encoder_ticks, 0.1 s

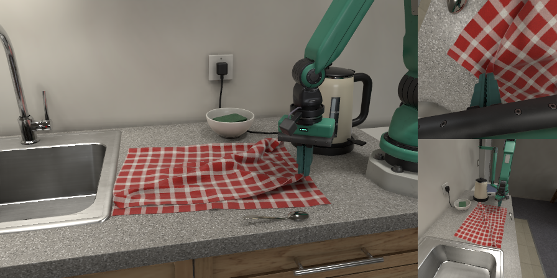R joints -41 10 143 31 123, 193 165 43, -5 -4 -100, 99 13 -6, 2. Camera -6 842 400, 52 -76 -38, -83 -56 -1
1587,2157,3672,2406,3445,2

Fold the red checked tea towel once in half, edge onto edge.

1517,2166,3671,2421,3551,0
